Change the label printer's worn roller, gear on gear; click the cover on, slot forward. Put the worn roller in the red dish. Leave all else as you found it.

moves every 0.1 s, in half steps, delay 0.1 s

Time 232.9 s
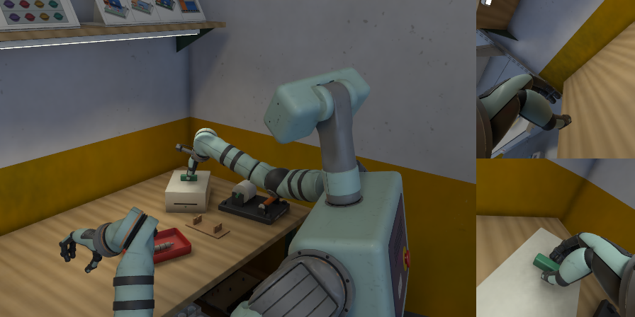C520 R460648610466594501503500600022t513522605i518558605m503557606e536626546 L420629444461591517583542463034t513484604i518438605m504437605e467652377

Rt505528486i499485494m501486493
Rt504528485m500486492
Rt502528485
Rm500487493
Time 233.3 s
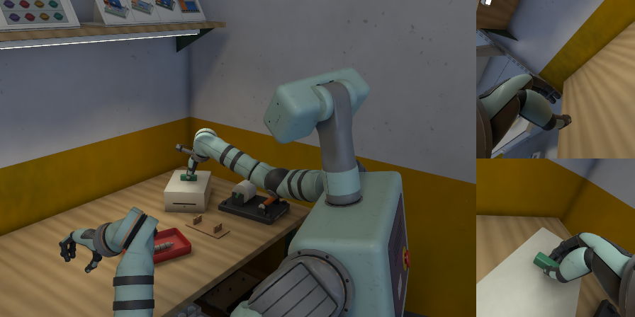C520 R460648610466594501503500600010t514530604i518552605m504552604e536627546 L420629444461591517583542463034t513484604i518438605m504437605e467652377

Rt501528485i500485494
hold
hold
R502486496
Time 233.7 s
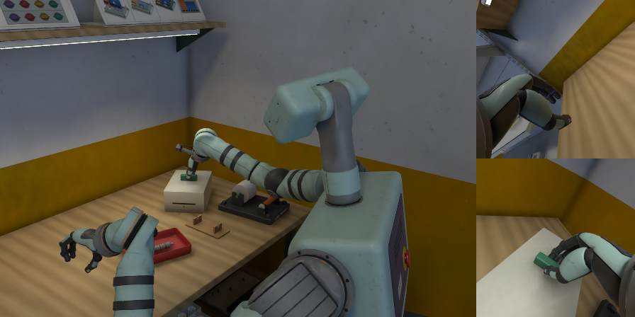C520 R460648610466594501503500600010t513529604i520552605m502552603e536627546 L420629444461591517583542463034t513484604i518438605m504437605e467652377

R502478496
R502470496
R502466496
R502466496
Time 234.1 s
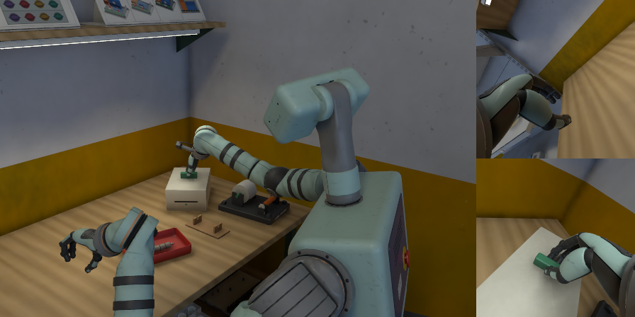C520 R460645610466594501503500600010t513529604i521551604m503552604e535625547 L420629444461591517583542463034t513484604i518438605m504437605e467652377

R502470496
R502480496
hold
hold
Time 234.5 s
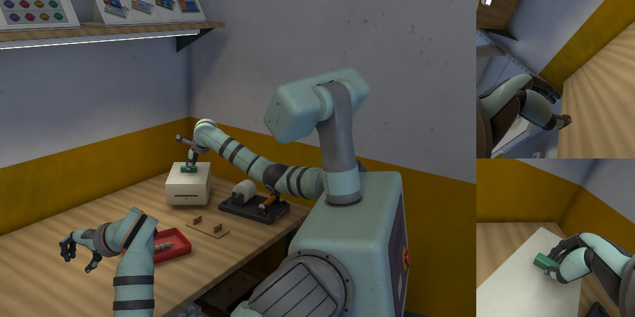C520 R460640610466594501503500600010t513529604i521551604m503552604e534623547 L420629444461591517583542463034t513484604i518438605m504437605e467652377

hold
R502470496
R504444495
R506422494
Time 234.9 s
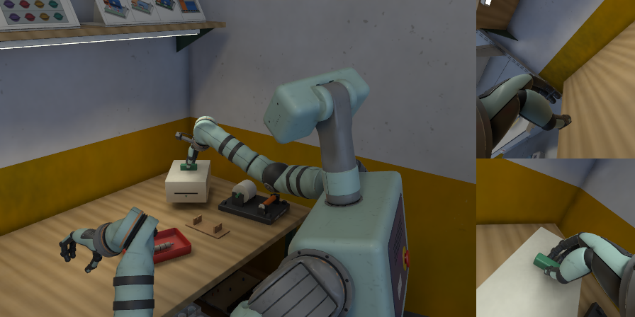C520 R460636610466594501503500600010t513529604i521551604m503552604e534622547 L420629444461591517583542463034t513484604i518438605m504437605e467652377

R509414492500498500500
R526422489500490500500
R543440486497480499500e527490519
R557464482497472499500
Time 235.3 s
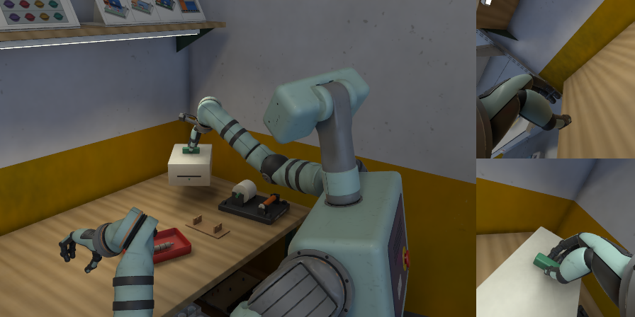C520 R463620608466594499498500600010t513529604i521551604m503552604e533616548 L420629444461591517583542463034t513484604i518438605m504437605e467652377

R567480479500464500500
R573490478498460501500
R577496477497460499500
R578498475499460498500
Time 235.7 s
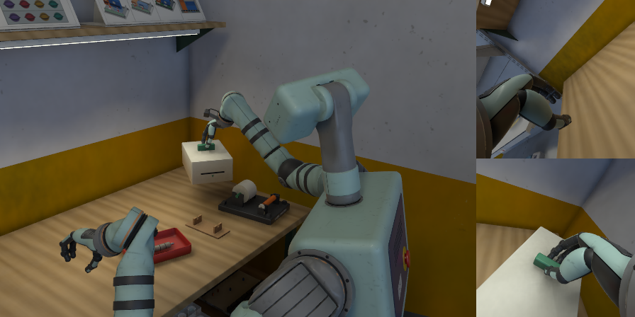C520 R478617604467594490471500596010t513529604i521551604m503552604e546622553 L420629444461591517583542463034t513484604i518438605m504437605e467653377

R578498475497460499500
R578500475497460499500
R579500476497460499500
R579498476497460499500e549512501
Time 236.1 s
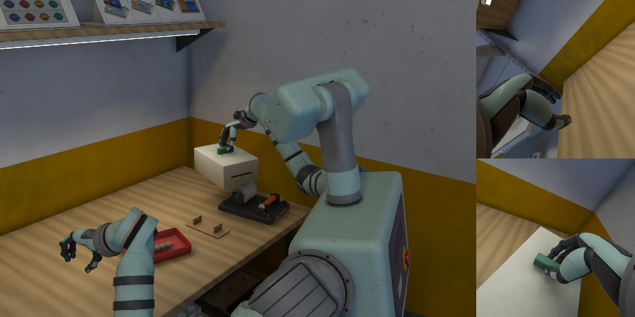C520 R495618599471594480444500583010t512529604i521551604m503552604e560627555 L420629444461591517583542463034t513484604i518438605m504437605e467653377

R576498476497462499500
R573500475496462498500
R570498477496464498500
R556498481499472498500
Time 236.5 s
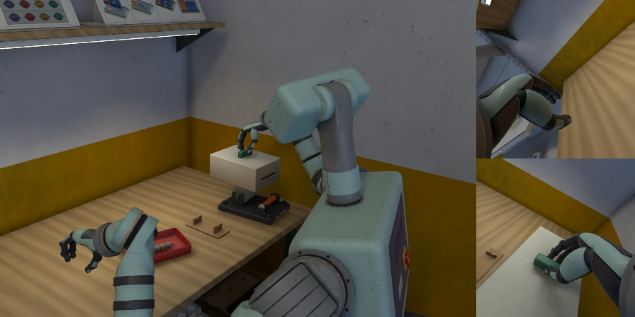C520 R511618594479594472423502564010t512529604i521551604m503552604e573630555 L420629444461591517583542463034t513484604i518438605m504437605e467652377

R540498485499478498500e521500499
R523496491e507498500
hold
hold
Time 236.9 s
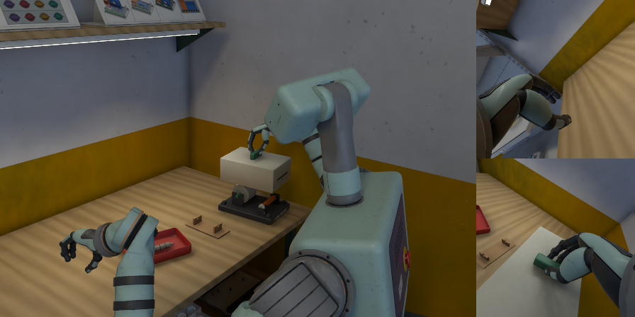C520 R519619592483594469416502553010t512529604i521551604m503552604e579630555 L420629444461591517583542463034t513484604i518438605m504437605e467653377

hold
R501514497
R498534497500502500500
R498546497
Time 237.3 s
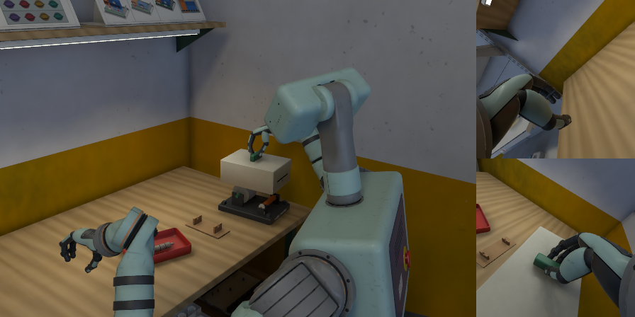C520 R519622592483593469416503554010t512529604i521551604m503552604e579630555 L420629444461591517583542463034t513484604i518438605m504437605e467652377

R501554497e485546479
R502556496e483548475
R502552496e486540476
R501538497e487530482
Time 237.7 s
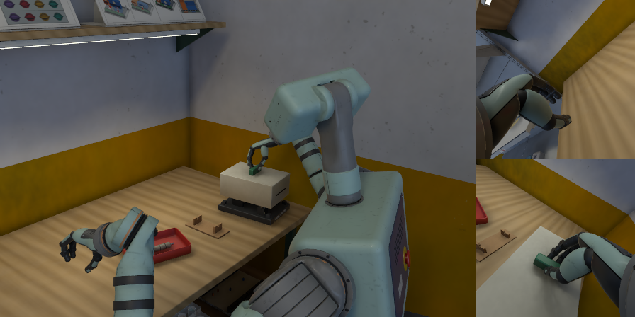C520 R518634592483593469416502554010t512529604i521551604m503552604e577640550 L420629444461591517583542463034t513484604i518438605m504437605e467652377

R501524497
R501516497
R501512497
R502510496
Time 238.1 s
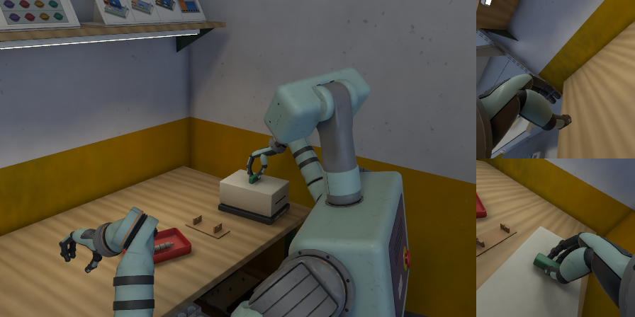C520 R518641592483593469416503554010t512529604i521551604m503552604e576645547 L420629444461591517583542463034t513484604i518438605m504437605e467652377

R502508496
hold
hold
hold
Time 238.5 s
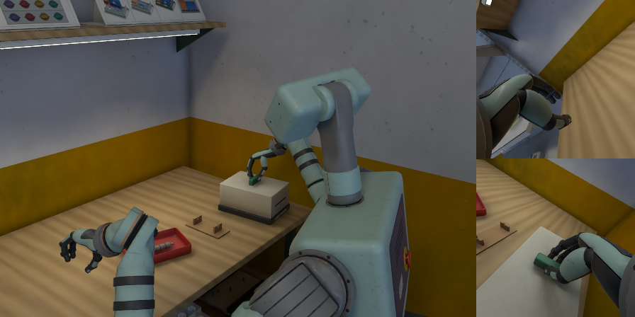C520 R518642592483593469416502554010t512529603i521551604m503552603e576647546 L420629444461591517583542463034t513484604i518438605m504437605e467652377

hold
R501508497
R501516497
R501524497499500498500
R501530497
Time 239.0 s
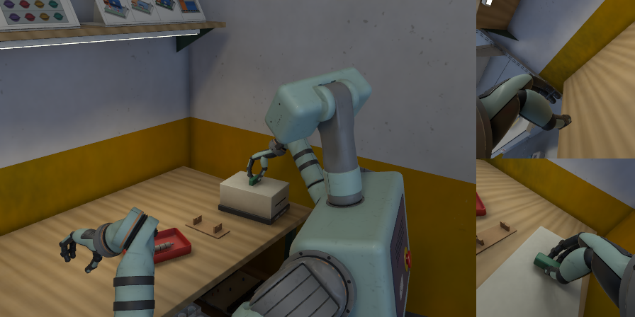C520 R518643592482594469416502554009t513529603i521551604m503552603e575647546 L420629444461591518583542463034t513484604i518438605m504437605e467652377

R501528497t504527486
R501526497t504524489
R501516497e493512492
R501504497t503524489
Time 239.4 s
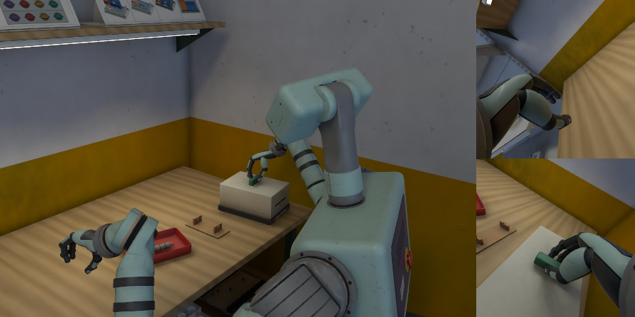C520 R518643592482593469416502554009t514530603i521552604m503552603e575647545 L420629444461591518583542463034t513484604i518438605m504437605e467652377

R501494497t502524489
R502490496i497488495
R501490495
R501490495
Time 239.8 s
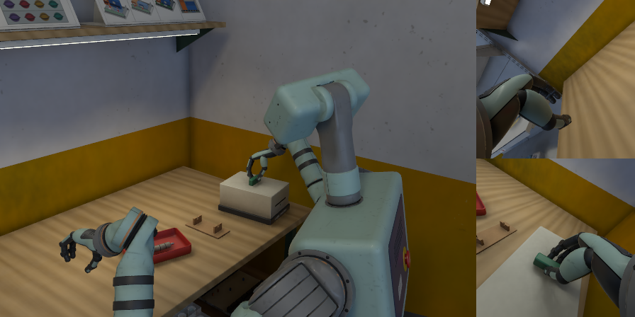C520 R518642592483593469416503554010t513529603i521551604m503552603e575646546 L420629444461591517583542463034t513484604i518438605m504437605e467653378

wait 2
R502492496t502513496i499494498m501493497
Rt501500500i500499500m500499500
Rt500499500i500501500m500501500
Rt500499500i500501500m500501500
Rt500499500i500502500m500502500
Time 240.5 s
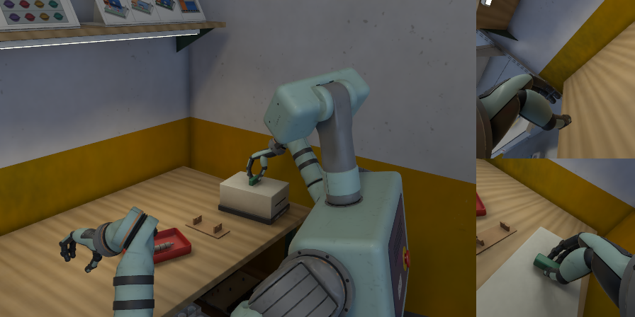C520 R518642592483593469416503554013t512527604i520553605m503553604e576646546 L420629444461591517583542463034t513484604i518438605m504437605e467653377

Rt500498500i500502500m500502500
Rt500490500i500510500m500509500
Rt500489500i499510500m500510500
Ri498507501m501506501
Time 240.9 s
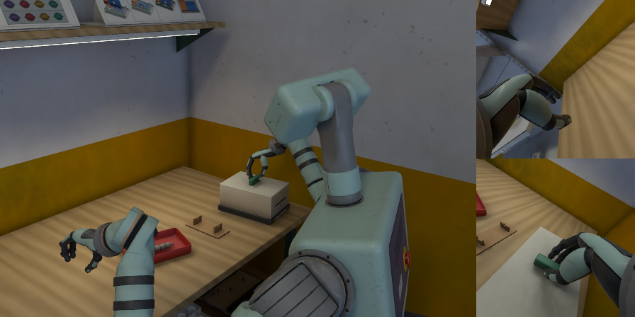C520 R518642592483593469416503554020t512524604i521557605m503557604e576646546 L420629444461591517583542463034t513484604i518438605m504437605e467653377

hold
hold
Rt501499501i499499500
R502484496
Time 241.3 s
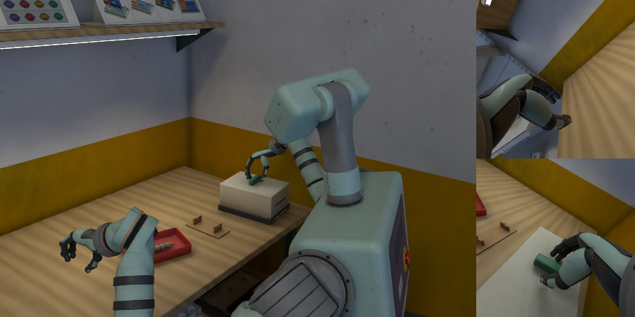C520 R518642592483593469416503554035t512515604i519564606m503563605e576646546 L420629444461591517583542463034t513484604i518438605m504437605e467653377

R502462496i499500500
R504446491500502500500e506470518
R509438480500504500500e515470517
R518436464501510502500
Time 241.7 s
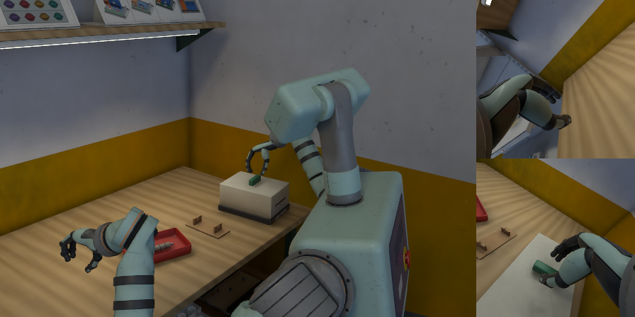C520 R519634591483593469417503555036t513515605i518564606m503563605e577642549 L420629444461591517583542463034t513484604i518438605m504437605e467652377

R528440441501516502500
R536446427500518500500
R537450425497518499500e566474498
R530454433498516501500
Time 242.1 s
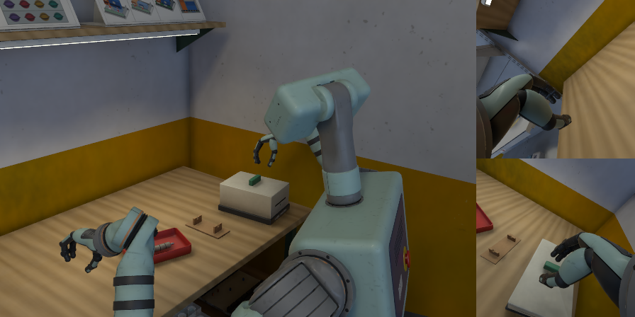C520 R525622578479594472424502565036t513515605i517564606m504563605e590637550 L420629444461591517583542463034t513484604i518438605m504437605e467653377

R522464447498512501500
R515476466497506499500
R507488484
hold
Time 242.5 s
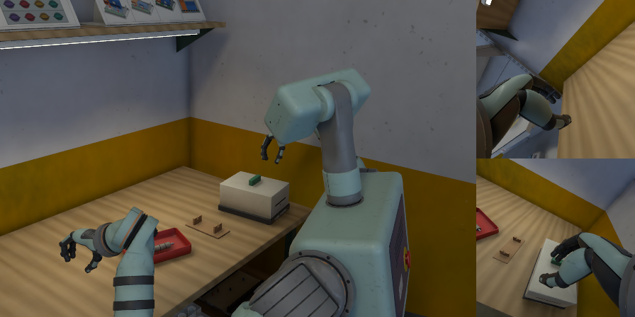C520 R529616569477594473429503571036t513515605i518564606m504563605e600631549 L420629444461591517583542463034t513484604i518438605m504437605e467653378

hold
R503496498
hold
hold
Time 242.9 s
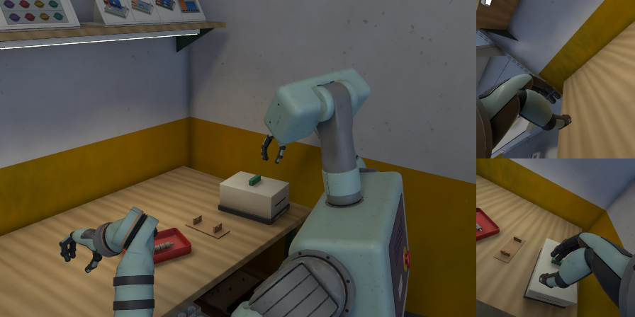C520 R529616569477594473429503570036t513515605i518564606m504563605e601631550 L420629444461591517583542463034t513484604i518438605m504437605e467653378

hold
hold
hold
hold
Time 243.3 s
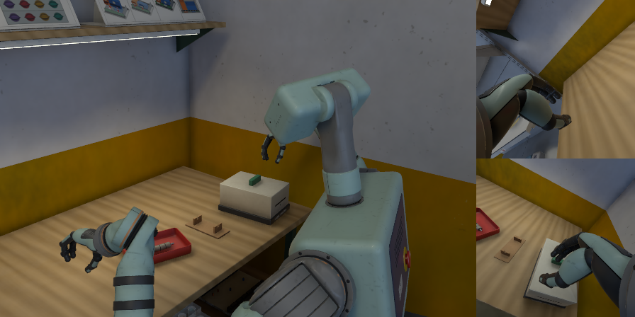C520 R529616569477593473429503570036t513515605i518564606m504563605e601631550 L420629444461591517583542463034t513484604i518438605m504437605e467653378

hold
hold
hold
hold
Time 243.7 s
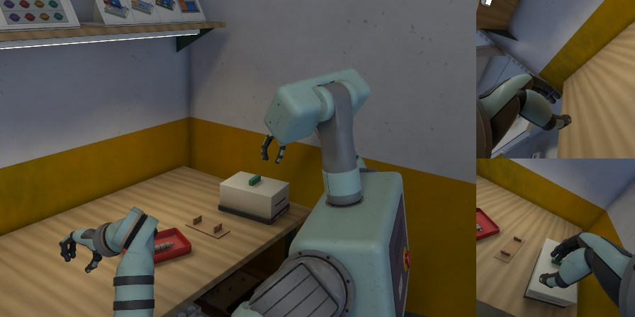C520 R529616569477593473429503570036t513515605i517564606m504563605e601631550 L420629444461591517583542463034t513484604i518438605m504437605e467653378

done
